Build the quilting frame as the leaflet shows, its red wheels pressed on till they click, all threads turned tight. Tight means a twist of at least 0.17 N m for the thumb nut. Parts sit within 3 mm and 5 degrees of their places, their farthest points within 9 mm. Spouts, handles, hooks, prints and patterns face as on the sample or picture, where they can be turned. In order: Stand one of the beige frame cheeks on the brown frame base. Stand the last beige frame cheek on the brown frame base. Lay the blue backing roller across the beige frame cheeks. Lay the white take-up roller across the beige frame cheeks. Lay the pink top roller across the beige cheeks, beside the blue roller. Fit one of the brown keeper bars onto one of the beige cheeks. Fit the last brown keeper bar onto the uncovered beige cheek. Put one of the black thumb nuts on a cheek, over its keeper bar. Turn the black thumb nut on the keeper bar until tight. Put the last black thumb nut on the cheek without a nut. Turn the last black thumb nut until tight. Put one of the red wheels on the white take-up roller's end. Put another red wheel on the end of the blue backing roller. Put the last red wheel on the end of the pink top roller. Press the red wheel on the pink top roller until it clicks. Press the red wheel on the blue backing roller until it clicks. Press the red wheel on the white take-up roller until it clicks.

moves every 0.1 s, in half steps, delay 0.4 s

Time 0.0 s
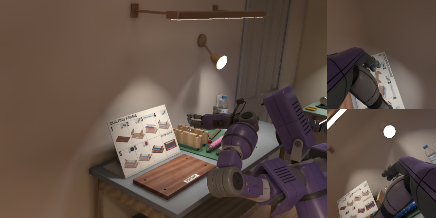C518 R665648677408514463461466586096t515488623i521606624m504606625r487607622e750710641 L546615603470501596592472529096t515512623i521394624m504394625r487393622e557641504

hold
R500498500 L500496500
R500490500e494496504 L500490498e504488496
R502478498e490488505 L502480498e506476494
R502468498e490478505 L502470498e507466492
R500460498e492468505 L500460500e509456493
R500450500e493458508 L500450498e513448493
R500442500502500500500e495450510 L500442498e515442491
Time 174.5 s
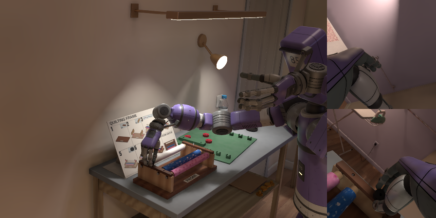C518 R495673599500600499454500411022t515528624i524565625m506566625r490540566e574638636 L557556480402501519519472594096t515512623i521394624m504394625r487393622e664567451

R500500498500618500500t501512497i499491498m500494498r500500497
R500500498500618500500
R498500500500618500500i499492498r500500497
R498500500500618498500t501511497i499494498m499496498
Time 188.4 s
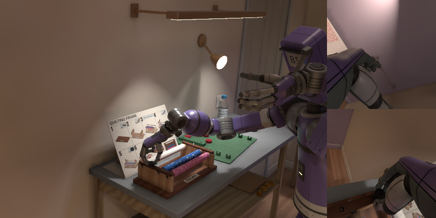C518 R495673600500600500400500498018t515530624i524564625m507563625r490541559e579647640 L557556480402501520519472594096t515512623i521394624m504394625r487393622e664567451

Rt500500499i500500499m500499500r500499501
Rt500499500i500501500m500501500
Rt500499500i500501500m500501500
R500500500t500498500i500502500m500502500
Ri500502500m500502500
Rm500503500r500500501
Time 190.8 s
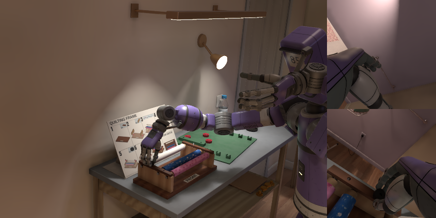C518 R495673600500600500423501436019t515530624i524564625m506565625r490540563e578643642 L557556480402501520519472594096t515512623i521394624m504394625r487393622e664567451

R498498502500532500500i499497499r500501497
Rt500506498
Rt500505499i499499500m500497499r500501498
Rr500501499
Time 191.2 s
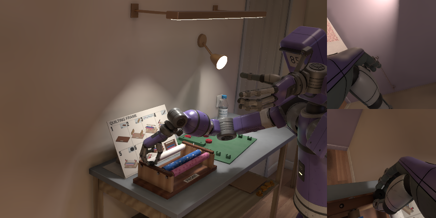C518 R495673599500600499400500494019t515530624i524564625m506565625r490540559e580648640 L557556480402500520519472594096t515512623i521394624m504394625r487393622e664567451

R500500500t500503499i500499500m500498499
Rt500501500i500499500m500499500r500500501
Rt500499500i500500499m500501500r500499501
Rt500499500i500502500m500502500
Rt500498500i500503500m500503500
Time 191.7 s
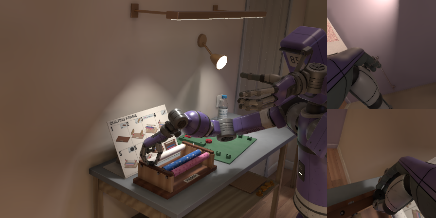C518 R495673599500600499400500499023t515527625i523565625m507566625r490541558e580648640 L557556480402501520519472594096t515512623i521394624m504394625r487393622e664567451

Rt500498500i500503500m500503500
Ri500501500
Ri500501500r500499504
R500500500500492500500t500499500r500499506
R500500500500470500500i500501500r500499506
R500500502500442500500r500500504
R500500502500412500500
R500500500500392500500r500501502
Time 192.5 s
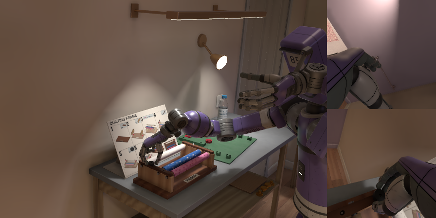C518 R495673599500600499400500497027t515526624i523568625m507569625r490540561e580648640 L557556480402501520519472594096t515512623i521394624m504394625r487393622e664567451

R500500502500386500500
R498498500498392502500t500504500i500497500m500496500r500500501
R498498498498410502500i500496500
R500500498500444502500t500501500i500501500m500499500
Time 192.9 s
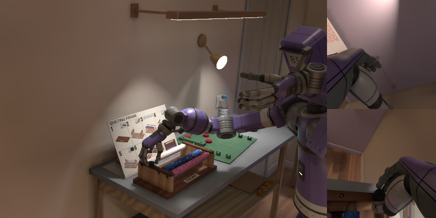C518 R495673600501600500417501445028t515525624i524568625m507569625r490540565e579644643 L557556480402500520519472594096t515512623i521394624m504394625r487393622e664567451

R502500500502494500500t500505499i500499500m500498499r500500499
R502500502502544500500t501511497i500497499m500496498r500500497
R502500502500582500500t501515496i499493499m499494498
R500500500500602500500m499494498r500500497
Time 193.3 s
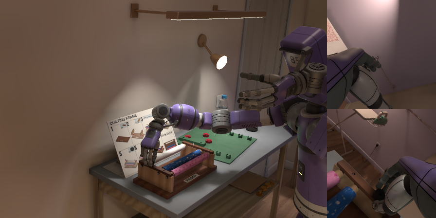C518 R495673599500600499464499407023t515527625i524566625m507565625r490540566e572635634 L557556480402501519519472594096t515512623i521394624m504394625r487393622e664567451

R500500498500612500500r500500497
R500500498498610500500i499493498m500494498r500500497
R498500498498594500500r500500497
R498498500498570500500t502510497i499495498r500500497
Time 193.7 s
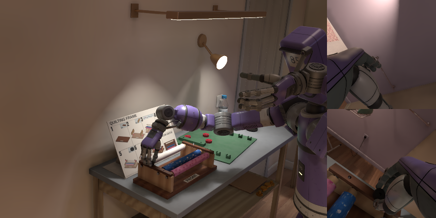C518 R495673600500600500426501433019t515531624i524565625m506564625r490540563e578643642 L557556480402501520519472594096t515512623i521394624m504394625r487393622e664567451

R498498500500540500500m500496499
Rt503510498i500497499r500501498
Rt504509498r500501498
Rt504511497
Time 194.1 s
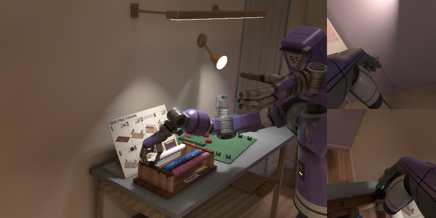C518 R495673599500600499400500492019t513530624i523564625m506564625r490540559e580647641 L557556480402501520519472594096t515512623i521394624m504394625r487393622e664567451

Rt503508498i499498500m500497499r500501499
R500500500t501503500i500499500m500499500r500500501
Rt500499500i500501500m500501500
Rt500499500m500501500
Rt500498500i500502500m500502500
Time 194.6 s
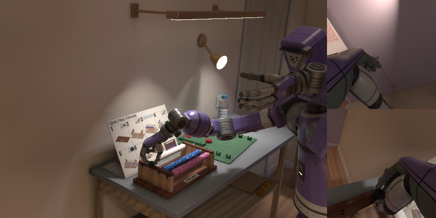C518 R495673600500600499400500499020t513530624i524564625m506564625r490542556e579647640 L557556480402500520519472594096t515512623i521394624m504394625r487393622e664567451

Rt500498500i500503500m500503500
hold
Rt501498500i500501500m500502500r500499503
R500500500500496500500r500499505
R500500500500476500500t502499500r500499506
R500500502500452500500i500501500r500500505
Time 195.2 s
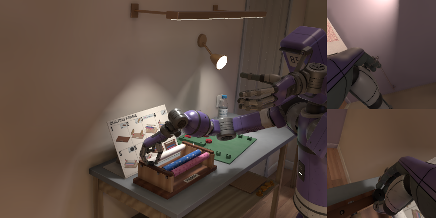C518 R495673600500600499400500499026t513526624i524568625m506567625r490541558e579647640 L557556480402501520519472594096t515512623i521394624m504394625r487393622e664567451

R500500502500422500500
R500500500500402500500
R500500502500390500500r500500501
R498498500498390502500t500502500m500498500
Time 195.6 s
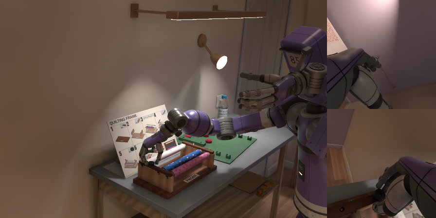C518 R495673600500600500402500482028t515525624i524568625m506568625r490540564e580646642 L557556480402501520519472594096t515512623i521394624m504394625r487393622e664567451

R498498500498402502500t500505500i500496500m500496500
R500498498498426502500t500504500
R500500498500472500500i500496500
R502500500502524500500t500503499i499500500
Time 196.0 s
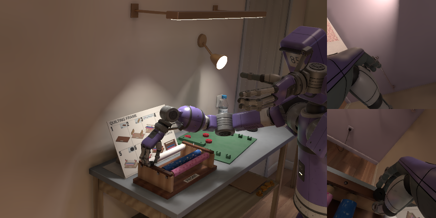C518 R495673600501600500438501421028t515525624i524569625m506568625r490540566e576640641 L557556480402501520519472594096t515512623i521394624m504394625r487393622e664567451

R502502502502570500500t501509497i499499499m500497498r500500498
R502502502500596500500t502513497i499497499m500495498r500500497
R500500500500608500500t502512497i499494499m500494498r500500497
R500500498500612500500i499494499r500500497
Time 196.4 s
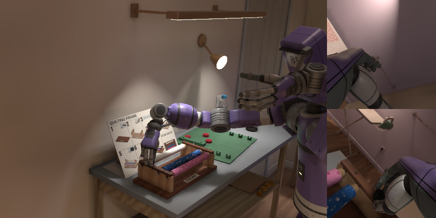C518 R495673599500600500457500409022t515528624i524565625m506565625r490540566e573636636 L557556480402501520519472594096t515512623i521394624m504394625r487393622e664567451

R500500498498600500500t505511497i499493498m499492497r500500497
R500500498498582502500t506511497i499494498r500500497
R498498498500554500500t508509498i499496499m499493498r500500497
Rm500496499r500501497
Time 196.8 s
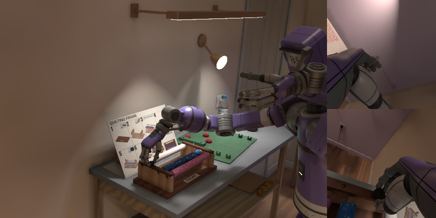C518 R495673600501600500409501459019t512531624i524565625m507565625r490540562e580644644 L557556480402500520519472594096t515512623i521394624m504394625r487393622e664567451

R498500500500506500500t507508498
R500500500t505508498m500498499r500501498
Rt504507499m500499500r500501499
Rt502504499i500497499
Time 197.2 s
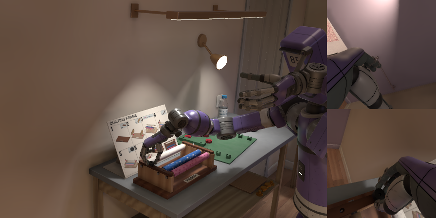C518 R495673600500600500400500499018t514531624i524566625m506562625r490541558e579646641 L557556480402501520519472594096t515512623i521394624m504394625r487393622e664567451

Rt499500500i500499500m501500500r500500501
R500502498t500499500i500501500m500501500r500499501
Rt500498500i500501500m500502500
Rt500498500i500502500m500503500
Rt500498500i500503500m500503500
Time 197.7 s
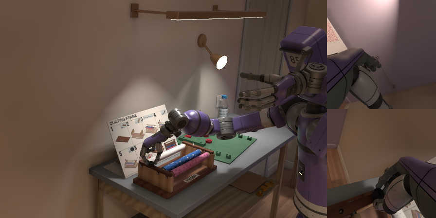C518 R495673600500600499400500499020t514529624i524567625m506563625r490542557e579646641 L557556480402501520519472594096t515512623i521394624m504394625r487393622e664567451

Rt500498500i500502500
Rt500498500i500499500m500502500r500500503
R500498500500492500500t501498500i500499500m500502500r500499505
R500498500500476500500r500499506
R500500500500454500500r500500505
